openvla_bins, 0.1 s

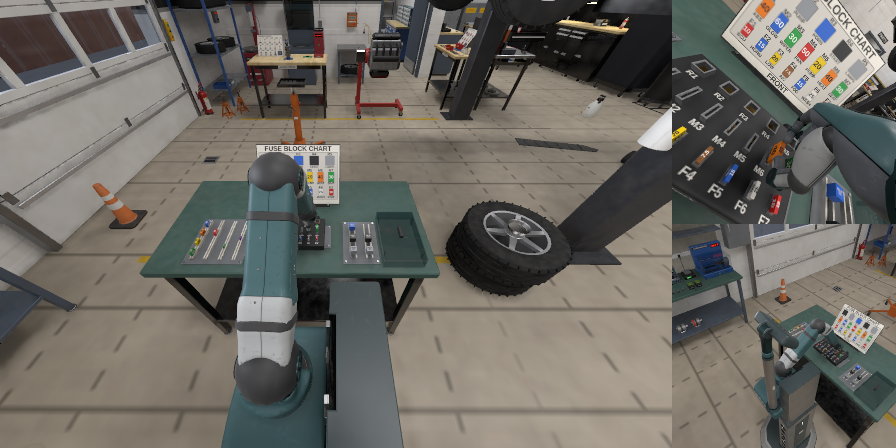R -119 10 1009, 0 68 73, 2 -73 68, 14, tips 17 26 107, 18 66 108, 7 45 63. Base. Head -90 47. Camera 817, 0 -69 -73

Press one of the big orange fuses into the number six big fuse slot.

128 130 130 128 128 128 0 128 128 128 128 128 128 128 128 128 128 128 128 128 128
